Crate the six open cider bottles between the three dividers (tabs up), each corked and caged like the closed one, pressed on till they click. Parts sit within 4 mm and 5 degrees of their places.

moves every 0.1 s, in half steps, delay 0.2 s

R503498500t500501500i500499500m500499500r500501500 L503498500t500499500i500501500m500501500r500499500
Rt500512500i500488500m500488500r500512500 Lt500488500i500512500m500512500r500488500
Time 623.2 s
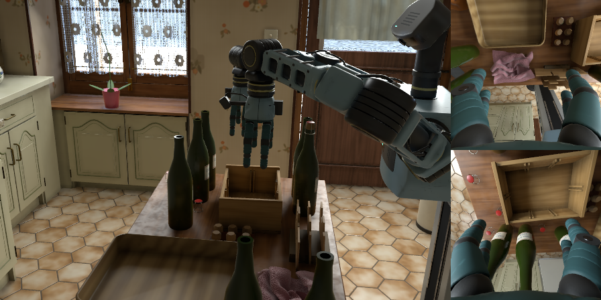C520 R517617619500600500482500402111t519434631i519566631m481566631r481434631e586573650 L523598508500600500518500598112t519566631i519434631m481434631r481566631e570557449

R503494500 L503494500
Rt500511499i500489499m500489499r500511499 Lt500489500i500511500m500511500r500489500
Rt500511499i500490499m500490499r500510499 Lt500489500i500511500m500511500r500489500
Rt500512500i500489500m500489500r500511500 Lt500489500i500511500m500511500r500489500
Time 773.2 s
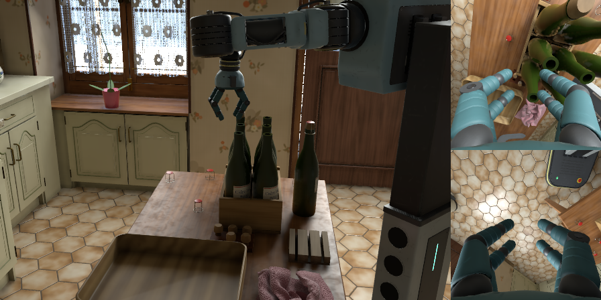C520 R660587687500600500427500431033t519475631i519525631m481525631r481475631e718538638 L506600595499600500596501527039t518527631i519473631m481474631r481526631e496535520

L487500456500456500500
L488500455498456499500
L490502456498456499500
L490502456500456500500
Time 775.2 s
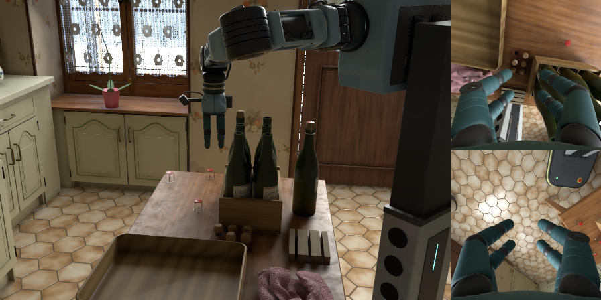C520 R660587687500600500427500431033t519475631i519525631m481525631r481475631e718538638 L496609560500600500490500600039t518527631i519473631m481474631r481526631e513530489

L499542494499468502500
L500564497500480500500
L501590498500490500500
L501614498
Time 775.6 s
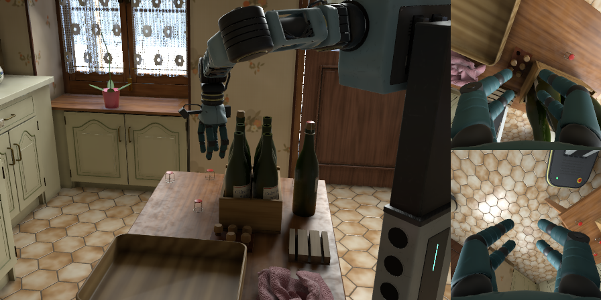C520 R660587687500600500427500431033t519475631i519525631m481525631r481475631e718538638 L496616558500600500466500594039t518527631i519473631m481474631r481526631e513531490

L501624498
L501628498
L502626497
L502622497
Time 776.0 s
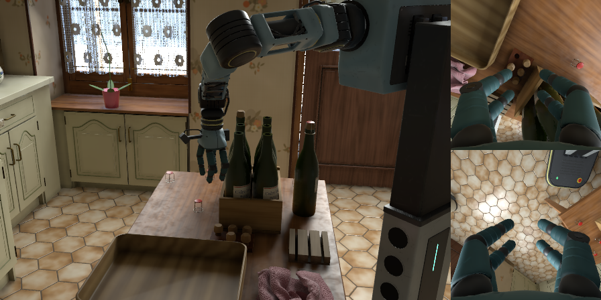C520 R660587687500600500427500431033t519475631i519525631m481525631r481475631e718538638 L496635558501600499462501593039t518527631i519473631m481474631r481527631e506535498

L502614497e476548569
L503592500
L500566500
L501538498
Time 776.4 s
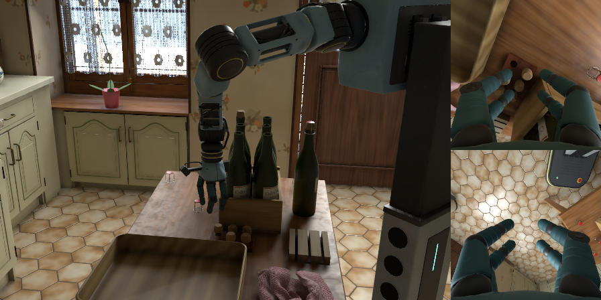C520 R660587687500600500427500431033t519475631i519525631m481525631r481475631e718538638 L496658558501600499462501593039t518527631i519473631m481474631r481527631e501543510

L501516498502500501500
hold
hold
hold
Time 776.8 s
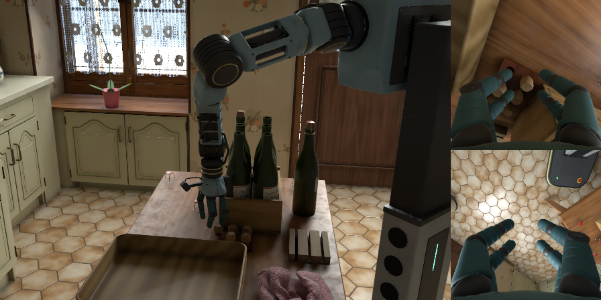C520 R660587687500600500427500431033t519475631i519525631m481525631r481475631e718538638 L496667558500600500462500593039t518527631i519473631m481474631r481527631e499548516

hold
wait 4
L502516501
L502532501
L502540501
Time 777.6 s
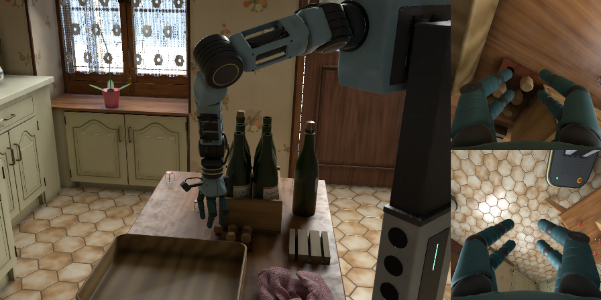C520 R660587687500600500427500431033t519475631i519525631m481525631r481475631e718538638 L496667558500600500462500593039t518527631i519473631m481474631r481527631e499548516

L501536498
L501528498
L502520497
hold
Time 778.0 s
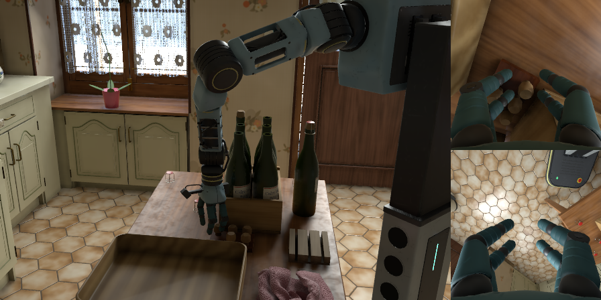C520 R660587688500600500427500431033t519475631i519525631m481525631r481475631e718538638 L496673558500600500462500593039t518527631i519473631m481474631r481527631e499552520

L500504500
hold
Lt500495499i500506500m500505500r500495500
Lt500495499i500510500m500509500r500491500
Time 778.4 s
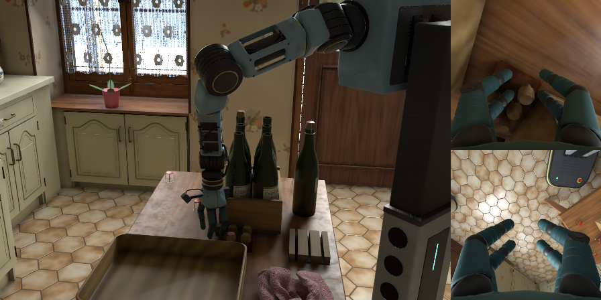C520 R660587687500600500427500431033t519475631i519525631m481525631r481475631e718538638 L496676558500600500462500593039t518527631i519473631m481474631r481527631e500554521

Lt500495500i500505500m500504500r500496500
Lt500496500i500505500m500504500r500496500
Lt500496500i500503500m500499500r500501500
Lt500498500i500501500m500500501r500500501
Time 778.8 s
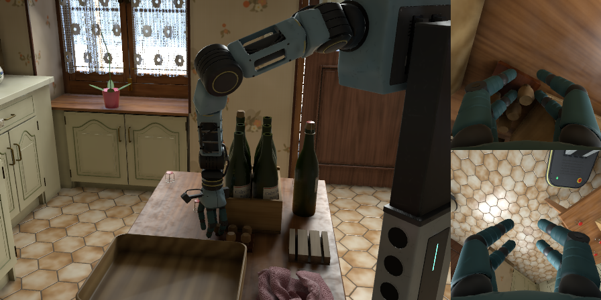C520 R660587687500600500427500431033t519475631i519525631m481525631r481475631e718538638 L496676558500600500462500593027t518522631i519479631m481479631r481521631e500554522

Lt500493498i500512496m500513496r500487496
Lt500482492i500529486m500531486r500469486
Lt500474486i500538475m500541474r500459474
Lt500484491i500524484m500537478r500463478
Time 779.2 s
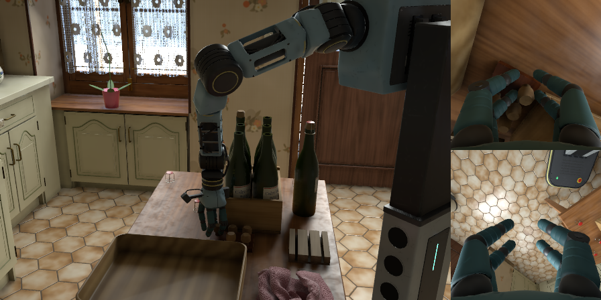C520 R660587687500600500427500431033t519475631i519525631m481525631r481475631e718538638 L496676558500600500462500593012t518516630i519487629m481481631r481519631e500554522

Lt500509505i500484507m500501501r500499501
Lt500510505
Li500485506r500498501
Lm500504499r500496499
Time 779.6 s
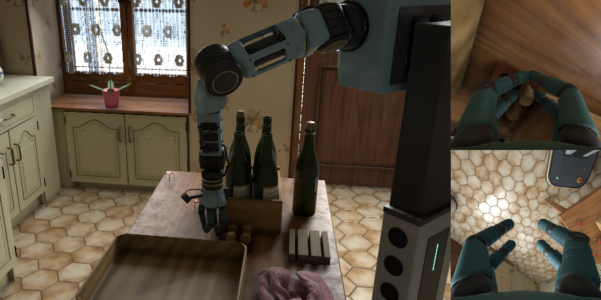C520 R660587687500600500427500431033t519475631i519525631m481525631r481475631e718538638 L496676558500600500462500593002t518511628i519494627m481481631r481519631e500554522

Lr500495499
Li500499500m500505499
Lm500505499r500494499
Lt500499500m500506499
L501488498r500494498
L501464498m500507498r500493498
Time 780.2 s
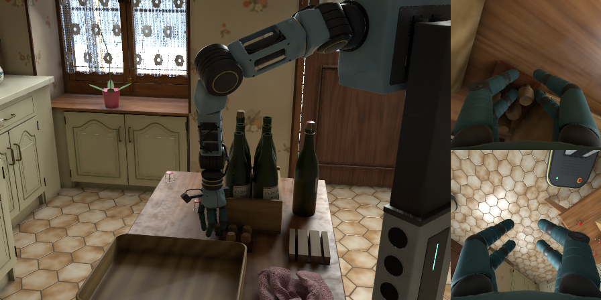C520 R660587687500600500427500431033t519475631i519525631m481525631r481475631e718538638 L496676558500600500462500593019t518518631i519482631m481480632r481519632e500554521

L501432498
L501404498m500508497r500492497
L501384498500502500500
L501374498m500509497
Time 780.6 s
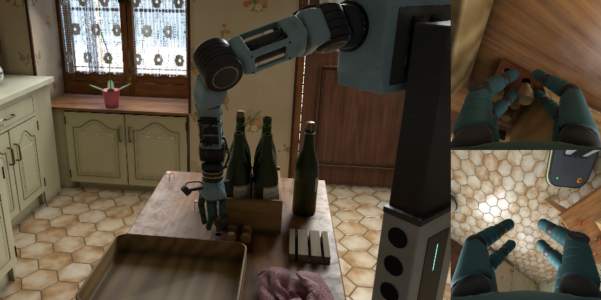C520 R660587687500600500427500431033t519475631i519525631m481525631r481475631e718538638 L496668558500600500462500593018t518517631i519482631m481480632r481519632e499550518

L501368498500502500500r500491497
L503368500500502500500
L503368502m500510497
L505368503498504499500r500490497
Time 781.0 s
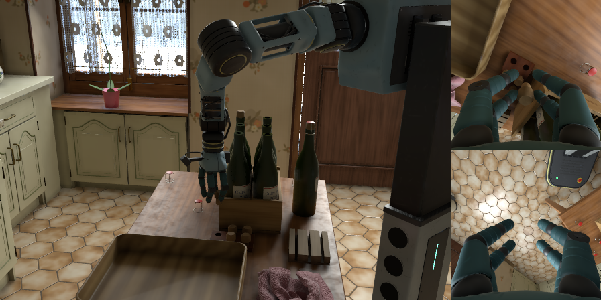C520 R660587687500600500427500431033t519475631i519525631m481525631r481475631e718538638 L496645558499600500463500593018t518517631i519482631m481481632r481519632e503539504

L507368507m500511497
L509368511m500511496
L513372519501502498500r500489496e523490472
L519382528i500501500m500512496e510498485
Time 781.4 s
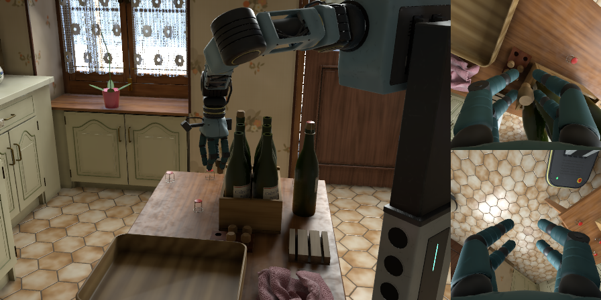C520 R660587687500600500427500431033t519475631i519525631m481525631r481475631e718538638 L497622559499600500465500594018t518517631i519482631m481481632r481519632e510532494

L529400543r500488496e490504510
L537426558498502499500m500512496
L547448578m500513496
L556466597498504499500r500487496
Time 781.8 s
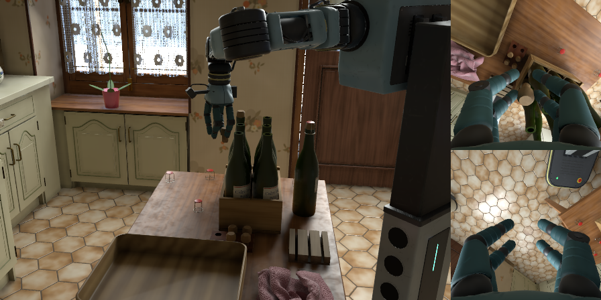C520 R660587687500600500427500431033t519475631i519525631m481525631r481475631e718538638 L500601565499600501465499594018t518517631i519483631m481481631r481519631e512531490

L564476607
L567484612m500514495
L570492612501502498500
L570496612r500486495e463508638
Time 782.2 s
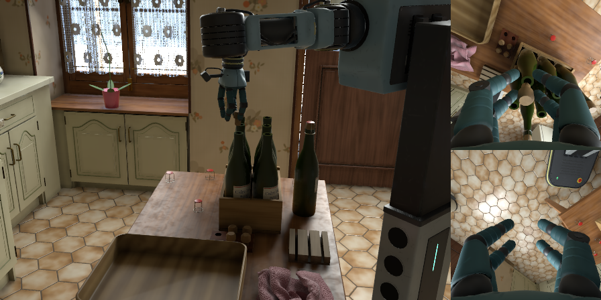C520 R660587687500600500427500431033t519475631i519525631m481525631r481475631e718538638 L512595585499600499467501594018t518517631i519483631m481481631r481519631e499533511

L571498610503502500500e476500640
L570498612503502500500m500515495r500485495
L567502606
L563508601503502500500
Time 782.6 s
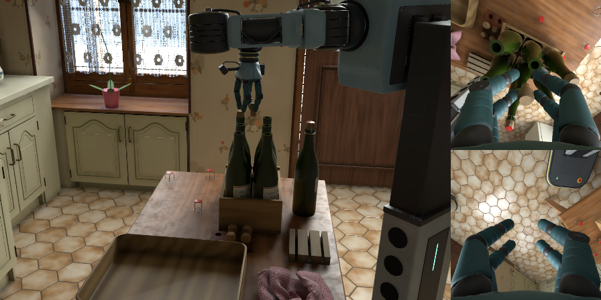C520 R660587687500600500427500431033t519475631i519525631m481525631r481475631e718538638 L522595603500600499468501595018t518517631i519483631m481481631r481519631e494534530

L551516580503502500500m500516495r500484495
L537526556
L519528528m500516494r500484494
L507518510r500483494
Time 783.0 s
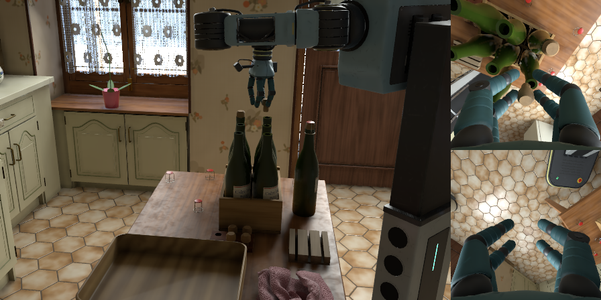C520 R661587688500600500427500431033t519475631i519525631m481525631r481475631e718538638 L533597621500600499469501595018t518517631i519483631m481481632r481519632e496535552

hold
Lm500517494
L500500497r500482493
Lm500517493
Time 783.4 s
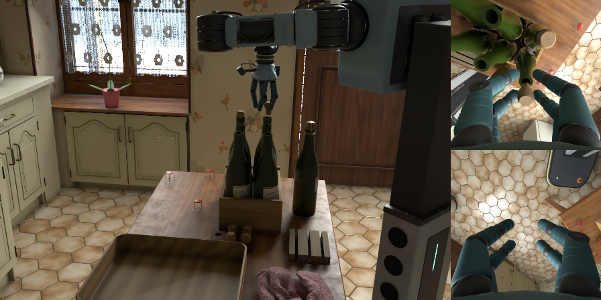C520 R660587687500600500427500431033t519475631i519525631m481525631r481475631e718538637 L535600623500600500469500595018t518517631i519483631m481482632r481519632e497537557

hold
Lm500518493
Lr500481493
L499500494
Lr500481492
Lr500480492
Lm500519492
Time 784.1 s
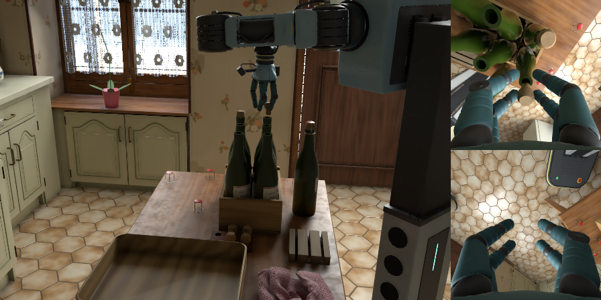C520 R661587688500600500427500431033t519475631i519525631m481525631r481475631e718538638 L535600623500600500470500595018t518517631i519483631m481482631r481519632e497537557

hold
L500500497
L497512498r500479492
L495522497497500500500
L495520497m500520492r500479491
hold
Lm500520491
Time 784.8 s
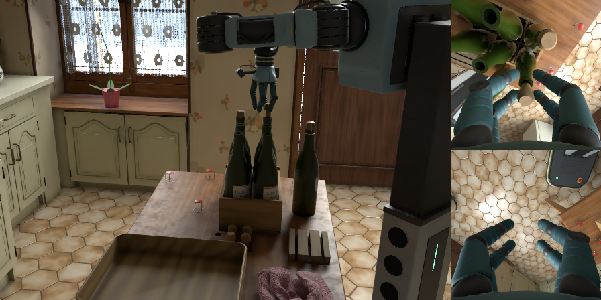C520 R661587687500600500427500431033t519475631i519525631m481525631r481475631e718538638 L534602623500600499469501595018t518517631i519483631m481482631r481519632e497538557

Lr500478491
Lm500521491
L500502497
L500510497r500478490
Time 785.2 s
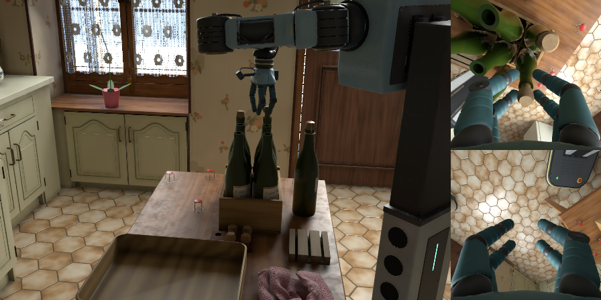C520 R661587688500600500427500431033t519475631i519525631m481525631r481475631e718538638 L534603623500600499470501595018t518517631i519483631m481482631r481518631e497539557

L500520497r500477490
L500522497
L500518497t500506500i500493500m500516492r500483492
L501510496t500510500i500490500m500511493r500488493
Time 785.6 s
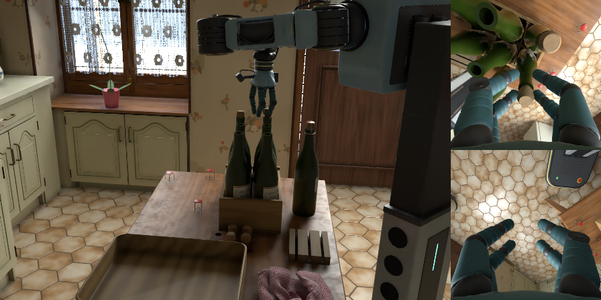C520 R661587688500600500427500431033t519475631i519525631m481525631r481475631e718538638 L534605623500600499470501595018t518517631i519483631m481482631r481518631e497539557

L501504496i500491500m500509494r500490493
Lm500508495r500492494
L500500497m500507496r500493496
Lm500506497r500495497
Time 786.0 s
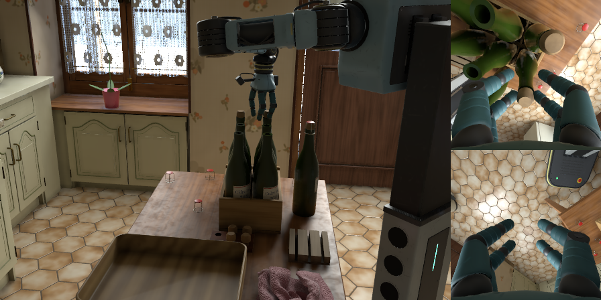C520 R661587688500600500427500431033t519475631i519525631m481525631r481475631e718538638 L534607623500600499470501595036t518526631i519474631m481480629r481518629e497540557

Lm500504498r500496499
Lm500503499r500497499
Lm500502500r500499500
Lm500501501r500500501
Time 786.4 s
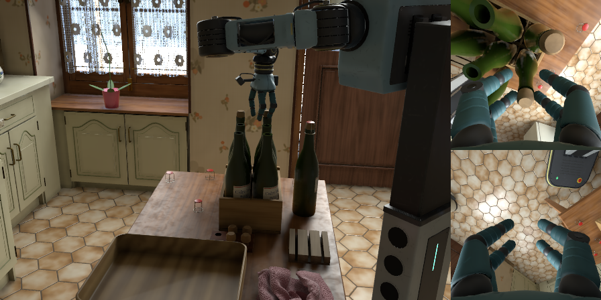C520 R661587688500600500427500431033t519475631i519525631m481525631r481475631e718538638 L534607623500600499470501595038t518527631i519473631m481480628r481519628e498540557

Lm500499501r500501501
Lm500498501r500502501
Lm500497501r500503501
Lm500495502r500505502
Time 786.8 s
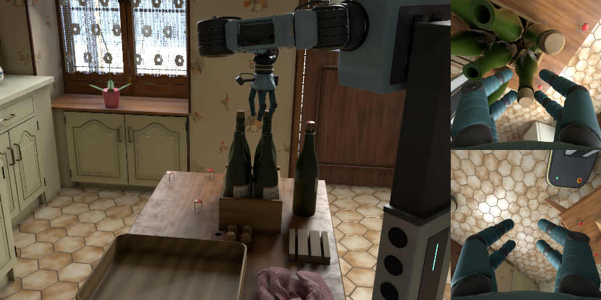C520 R661587688500600500427500431033t519475631i519525631m481525631r481475631e718538638 L534607623500600499470501595038t518527631i519473631m481479629r481521629e498540557

Lr500505501
Lm500496501r500504501
hold
hold
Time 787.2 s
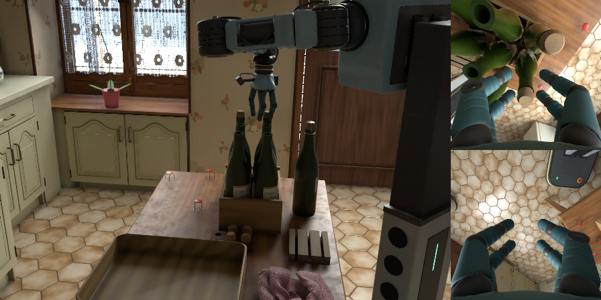C520 R661587688500600500427500431033t519475631i519525631m481525631r481475631e718538638 L534607623500600499470501595038t518527631i519473631m481474631r481526631e498540557

L500476497
L499454494
L494440484
L489442467
L477454439500498500500
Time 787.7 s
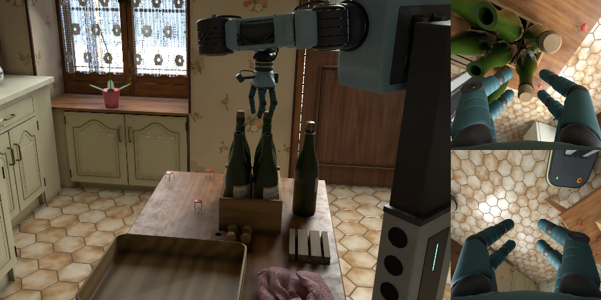C520 R660587688500600500427500431033t519475631i519525631m481525631r481475631e718538638 L534604623500600499469501595038t518527631i519473631m481473631r481527631e497539557

L468468414
L461484393500496500500
L456496383
L454506379498496499500
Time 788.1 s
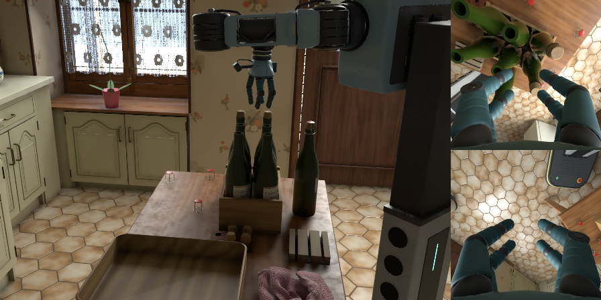C520 R661587688500600500427500431033t519475631i519525631m481525631r481475631e718538638 L531595614499600499469500595038t518527631i519473631m481473631r481527631e495535547

L454512379498496499500
L456522380
L457530381499496502500
L458540384
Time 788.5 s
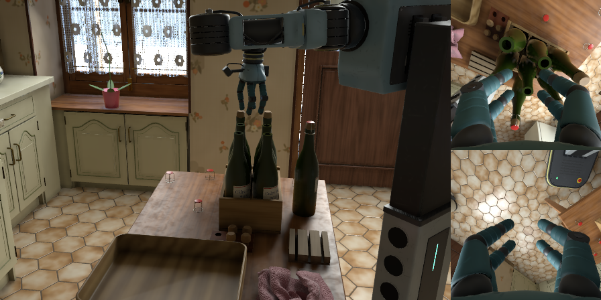C520 R660587687500600500427500431033t519475631i519525631m481525631r481475631e718538638 L523595594500600500467500594038t518527631i519473631m481473631r481527631e496534522

L458546387498496499500
L459554392
L463562397499496502500e565484419
L466576407499496502500e555488441
